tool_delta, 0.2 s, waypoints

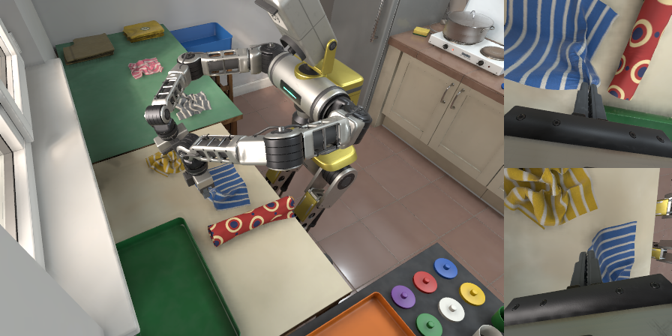R -240 798 832, 23 97 13, 84 -26 47, 2. L -148 802 666, 9 99 4, 48 -1 -87, 3. Base. Camera 919, 0 72 70, 100 0 0

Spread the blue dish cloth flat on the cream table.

R500472519500500500498 L476500524500497500503 B500500500
